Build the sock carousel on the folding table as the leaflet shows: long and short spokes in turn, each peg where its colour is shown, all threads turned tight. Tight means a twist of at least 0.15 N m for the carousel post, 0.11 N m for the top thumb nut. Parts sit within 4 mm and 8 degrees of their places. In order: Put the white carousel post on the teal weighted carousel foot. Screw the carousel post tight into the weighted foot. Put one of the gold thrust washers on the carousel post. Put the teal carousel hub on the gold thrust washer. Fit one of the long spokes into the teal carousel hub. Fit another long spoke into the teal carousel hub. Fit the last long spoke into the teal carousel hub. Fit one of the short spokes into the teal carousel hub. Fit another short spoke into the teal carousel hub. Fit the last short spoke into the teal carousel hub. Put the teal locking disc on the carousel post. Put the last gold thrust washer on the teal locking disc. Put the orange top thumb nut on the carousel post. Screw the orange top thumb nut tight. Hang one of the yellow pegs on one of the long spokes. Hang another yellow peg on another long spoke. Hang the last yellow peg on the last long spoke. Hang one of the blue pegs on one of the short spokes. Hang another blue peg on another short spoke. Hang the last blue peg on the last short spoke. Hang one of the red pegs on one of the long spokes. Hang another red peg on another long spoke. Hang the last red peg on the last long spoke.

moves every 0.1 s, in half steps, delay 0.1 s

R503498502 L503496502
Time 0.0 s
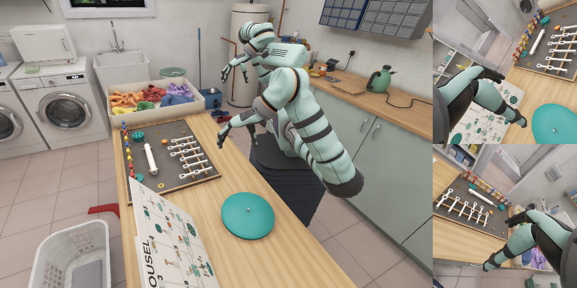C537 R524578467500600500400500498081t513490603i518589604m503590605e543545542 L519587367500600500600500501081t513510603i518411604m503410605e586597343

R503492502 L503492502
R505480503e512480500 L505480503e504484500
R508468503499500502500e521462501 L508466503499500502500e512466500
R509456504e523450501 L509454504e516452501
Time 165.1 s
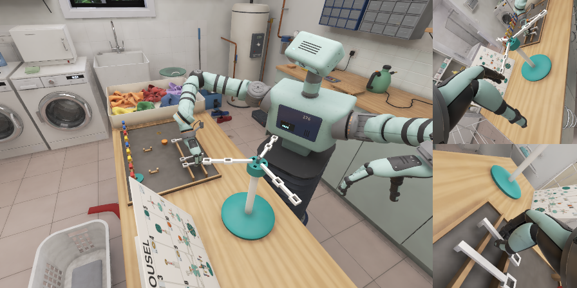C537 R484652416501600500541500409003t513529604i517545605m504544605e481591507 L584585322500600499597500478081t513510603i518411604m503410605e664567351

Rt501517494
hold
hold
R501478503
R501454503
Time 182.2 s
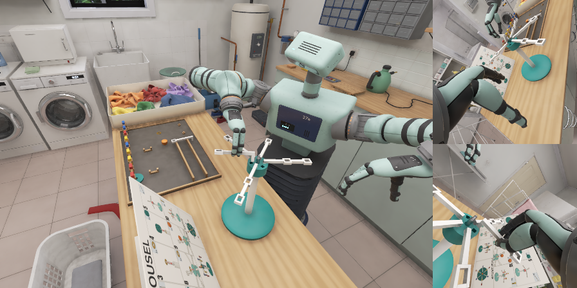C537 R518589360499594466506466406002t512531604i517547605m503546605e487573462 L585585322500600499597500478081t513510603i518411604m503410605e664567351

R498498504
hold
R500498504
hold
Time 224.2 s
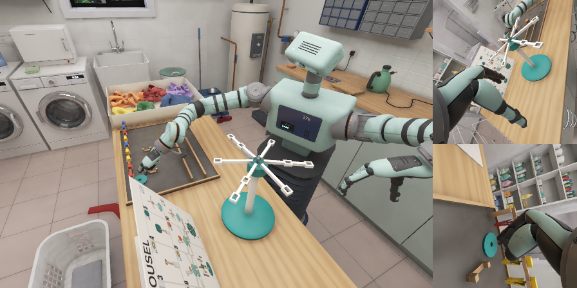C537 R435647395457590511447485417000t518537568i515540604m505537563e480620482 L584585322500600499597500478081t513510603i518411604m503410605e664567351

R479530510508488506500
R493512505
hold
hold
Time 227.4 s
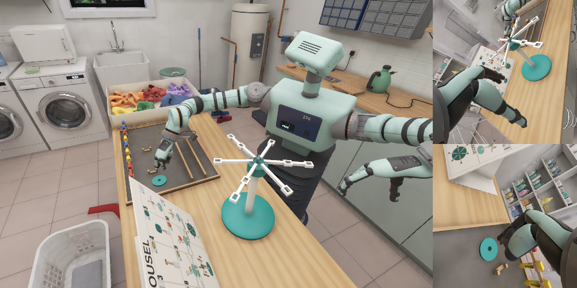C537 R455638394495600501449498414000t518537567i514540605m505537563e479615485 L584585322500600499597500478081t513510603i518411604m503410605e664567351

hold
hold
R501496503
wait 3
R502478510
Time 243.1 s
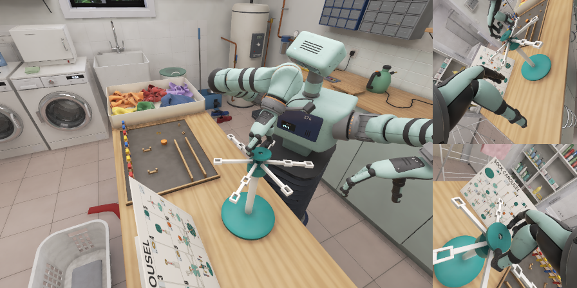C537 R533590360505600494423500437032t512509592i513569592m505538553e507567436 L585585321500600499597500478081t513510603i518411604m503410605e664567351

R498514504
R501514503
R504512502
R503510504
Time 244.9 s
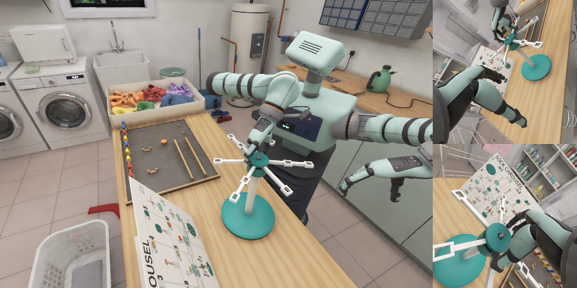C537 R533595360505600494423500437038t511505596i513574597m505537555e505570436 L585585321500600499597500478081t513510603i518411604m503410605e664567351

R498486504m500499506
R498472504m500500505
R501464503t500499500
R503466504e509494496
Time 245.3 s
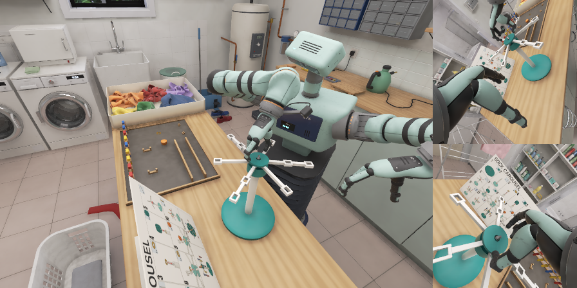C537 R533590360505600494423500437037t512505596i513574597m505536561e506567436 L585585321500600499597500478081t513510603i518411604m503410605e664567351

R500474504
hold
hold
hold
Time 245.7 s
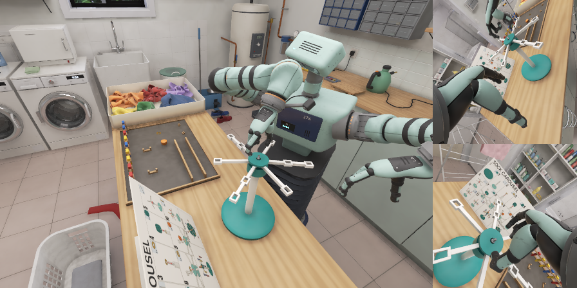C537 R533587360505600494423500437038t512505596i513574597m505537562e507566436 L585585321500600499597500478081t513510603i518411604m503410605e664567351

R481498529500498500500t500504495i500495494
R459498555502496501500t501511495i501489495
R436498578502494501500t500502500i500499500
R423500596502494501500t500504499i500497499m500500498e430522586
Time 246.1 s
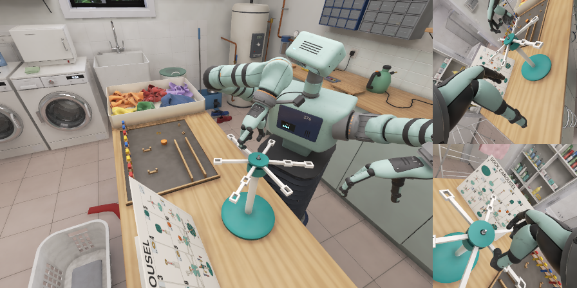C537 R527588367505600494424500435028t513511592i513567592m505537562e502567441 L585585321500600499597500478081t513510603i518411604m503410605e664567351

R418500602501494503500t500501498m500500501e433528598
R418502602501492503500i500499497m500500501e442532603
R420508601504492502500t500501498i500497499e453534602
R421514599504494502500i500498499e462538606
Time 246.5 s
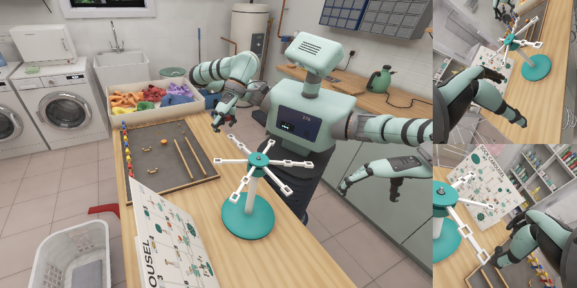C537 R508589388504600494428498431026t513512591i513566591m505536562e487572463 L584585321500600499597500478081t513510603i518411604m503410605e664567351

R421526599504494502500t500503499i500496499m500500499e471544611
R422536597504494502500t501503500i500500501m499500500e481548614
R426546595t500502500i500498500m500500499e493546617
R426554593504496502500t500500501i500500501m500500501e507540620
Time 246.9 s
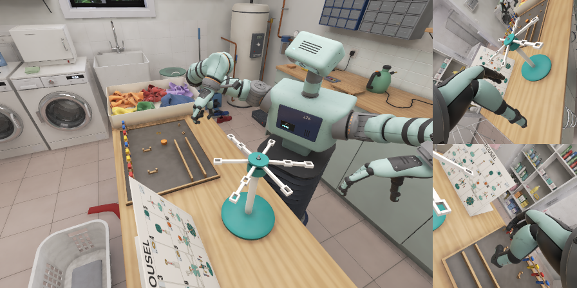C537 R488597411502600495431498428022t513515590i513563591m505537562e480584495 L584585322500600499597500478081t513510603i518411604m503410605e664567351

R427554591504496502500t500499500i500498499e523526623
R427556591502496501500t501502499i501496499m500500499e541504619
R430556590502496501500t501501500i500501500m500500499
R430554590502496501500t500501500i500501500m501500500
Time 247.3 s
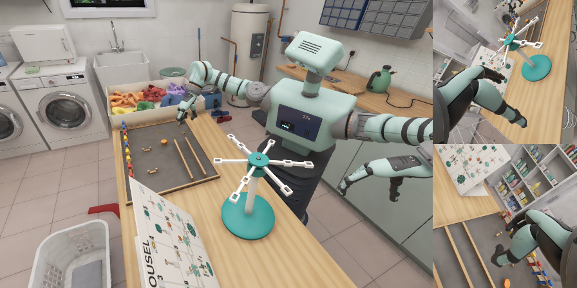C537 R474609428502600496433498425020t514516590i514561591m505537562e485586516 L584585322500600499597500478081t513510603i518411604m503410605e664567351

R431554588502494501500m500500501e589398563
R432552587501496503500i500501500e572418531
R431552588501496503500
R428554589501496503500
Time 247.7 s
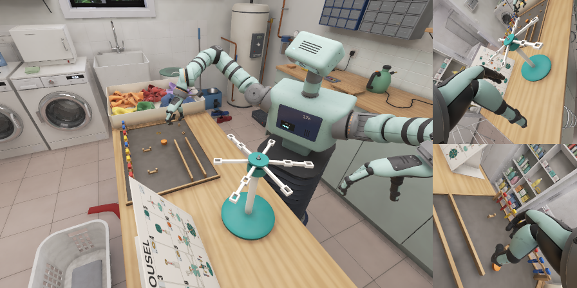C537 R458621447501600497436499423021t513516590i514563591m505537562e503568532 L585585322500600499597500478081t513510603i518411604m503410605e664567351

R427556591501496503500
R429556592501496503500
R430554590501496503500
R434556588502496501500
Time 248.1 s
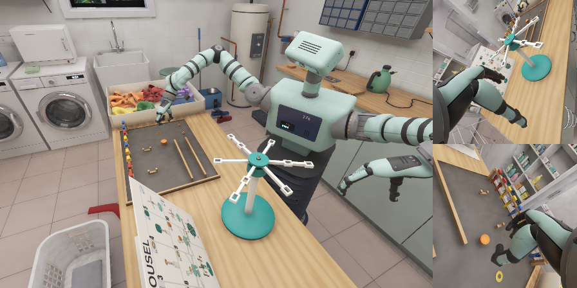C537 R439636469500600497439498421021t513516590i514563591m505537563e504569535 L584585322500600499597500478081t513510603i518411604m503410605e664567351

R438566579502496501500
R447574565503496504500
R468570542503496504500
R486556520
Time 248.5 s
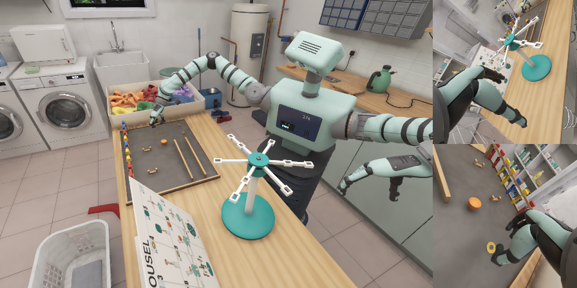C537 R427651483499600498441498419021t513516590i514563591m505537563e498577534 L584585322500600499597499478081t513510603i518411604m503410605e664567351

R497530505
R504508500
hold
hold
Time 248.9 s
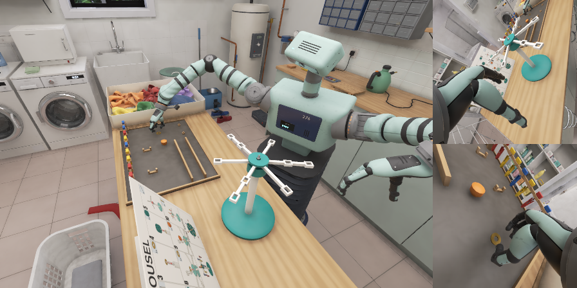C537 R426656484499600498441498419021t513516590i514563591m505537563e497579533 L584585322500600499597500478081t513510603i518411604m503410605e664567351

hold
hold
R503496499
R504496497
R504496497
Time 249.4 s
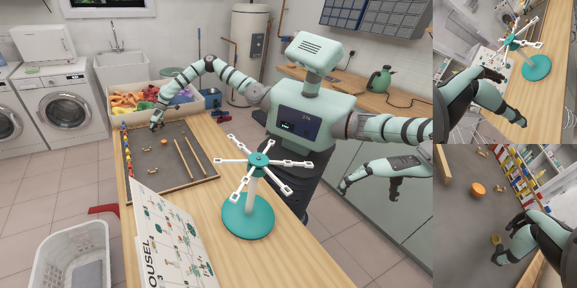C537 R426656484499600498441498419021t513516590i514563591m505537563e497579533 L584585322500600499597499478081t513510603i518411604m503410605e664567351

hold
hold
R504508502
R504520500
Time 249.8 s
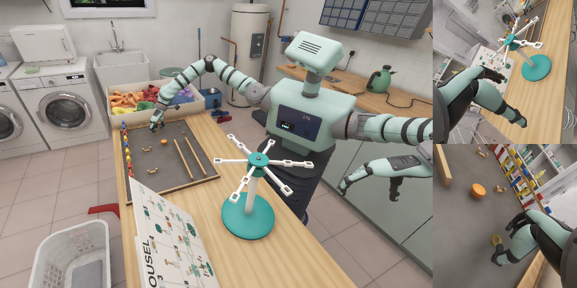C537 R426657484499600498441498419021t513516590i514563591m505537563e497579533 L584585322500600499597500478081t513510603i518411604m503410605e664567351

R503520499
R502514501
R502506501
R502500501
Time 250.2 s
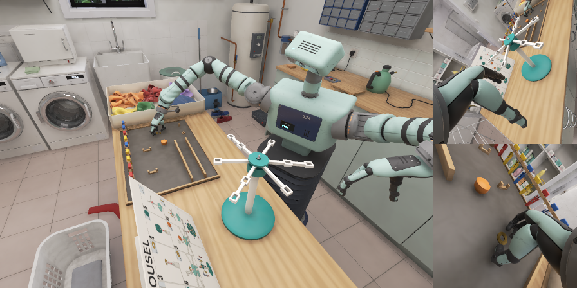C537 R426661483499600498441498419021t513516590i514563591m505537563e496580532 L584585322500600499597499478081t513510603i518411604m503410605e664567351

R504498502
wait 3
R502500501
Rt501499501i500499501
hold
hold
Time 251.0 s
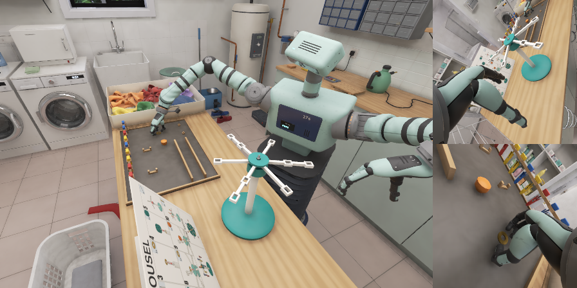C537 R426661483499600498441498419021t513516590i514563591m505537563e496581532 L584585322500600499597500478081t513510603i518411604m503410605e664567351

Rt501505500i500495500
hold
Ri501495500
Ri500495500
Rt500502500
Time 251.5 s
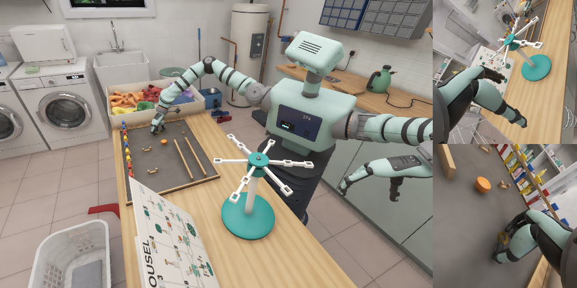C537 R426661484499600498441498419014t514520590i514558591m505537563e496581532 L584585322500600499597500478081t513510603i518411604m503410605e664567351

Ri500496500
Rt500503500i500496500
Rt500503500i500496500
Rt500501500i500500501
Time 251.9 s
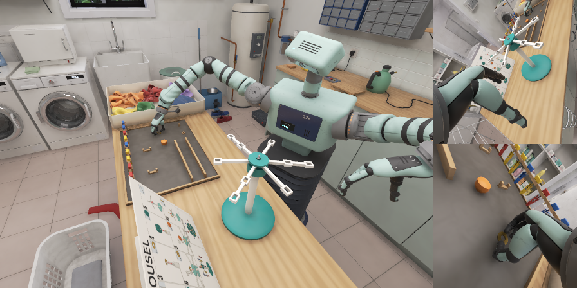C537 R426661483499600498441498419010t514522590i515554591m505537562e496581532 L584585322500600499597500478081t513510603i518411604m503410605e664567351

Rt500503499i500497499m500500499
Rt501506498i501494497m500500497
Rt501508497i502492496
Rm500500497
Rt501508497i502490496m500500497
hold
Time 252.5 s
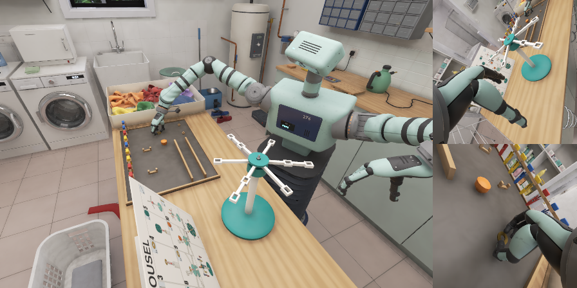C537 R426661484499600498441498419010t515523590i515554591m505537559e496581532 L584585322500600499597500478081t513510603i518411604m503410605e664567351

Rm500500497
hold
R503502499
Ri501491496m500500498
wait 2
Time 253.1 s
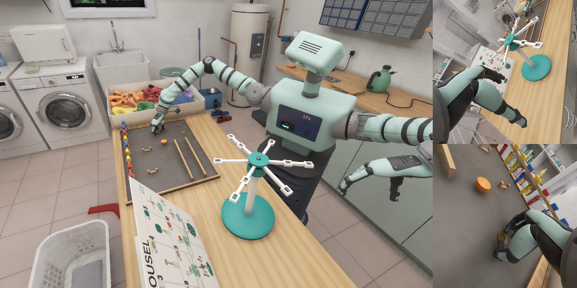C537 R426661483499600498441498419010t514523591i516554592m505537554e496581532 L584585322500600499597500478081t513510603i518411604m503410605e664567351

R502498501m500501498
R502496501
R502492501
R502488501
R502488501
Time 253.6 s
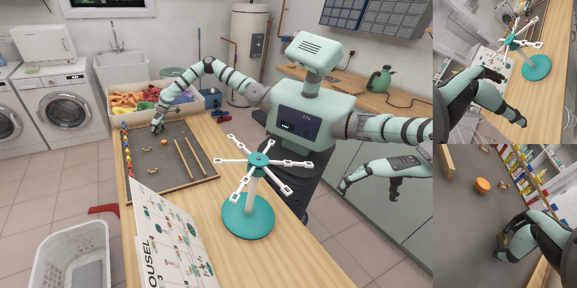C537 R426660483499600498441498419010t515523591i516554592m505538553e496580532 L584585322500600499597499478081t513510603i518411604m503410605e664567351

R503488499
R503490499
R502492501
hold
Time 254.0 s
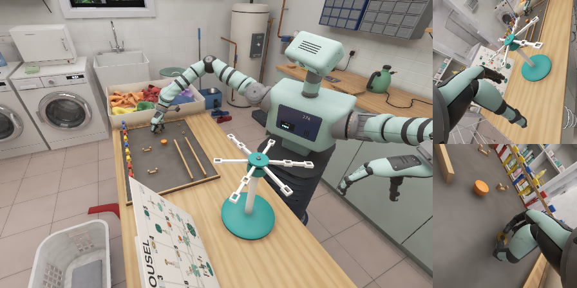C537 R426658483499600498441498419010t515523591i516554592m505538553e496580532 L584585322500600499597500478081t513510603i518411604m503410605e664567351

hold
hold
R504478502
R504456502i501492496
R504432502t500507497i500493497
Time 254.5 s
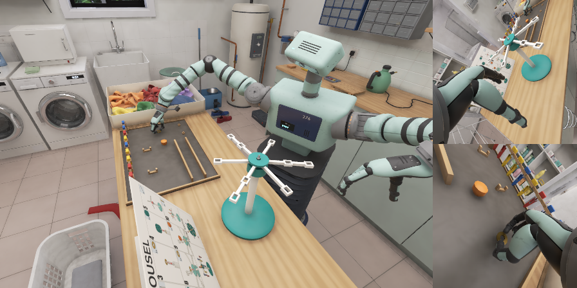C537 R426655483499600498441498419010t515523591i516554592m505538553e498578533 L584585322500600499597499478081t513510603i518411604m503410605e664567351

R507412499
R520402483
R534402463498500499500
R548418444
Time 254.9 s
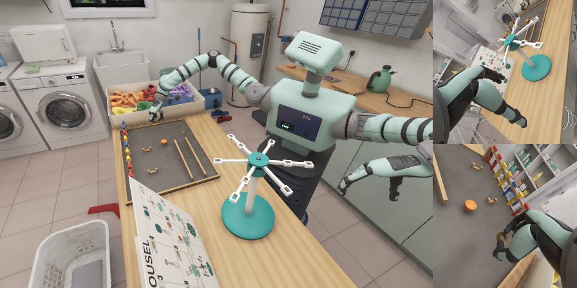C537 R429637481498600498441498419010t515523591i515554592m505538553e504571536 L584585322500600499597499478081t513510603i518411604m503410605e664567351

R561434428
R566442421
R569446421
R569448421
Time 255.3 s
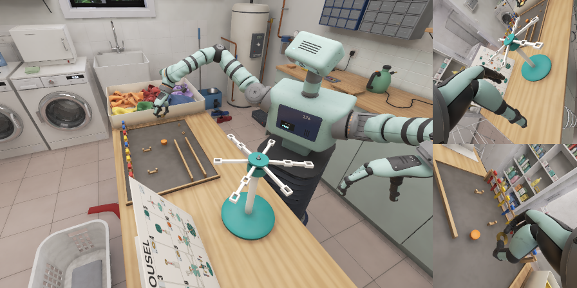C537 R440624467498600498441498419010t515523591i515554592m505538553e507566536 L584585322500600499597499478081t513510603i518411604m503410605e664567351

R570448419
R570448419
R567448420e463528484
R567450420e431568477
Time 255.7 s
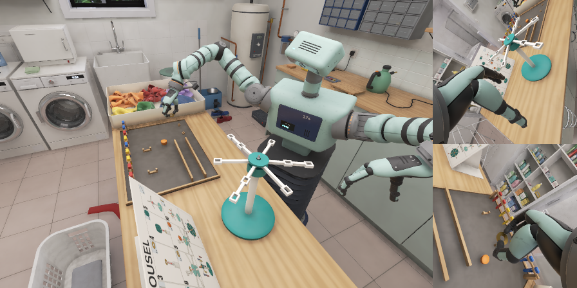C537 R456613450498600499441498419010t515523591i515554592m505538553e507564533 L584585322500600499597499478081t513510603i518411604m503410605e664567351

R568450422e396622452
R565448423e391624414
R564448422
R569446416
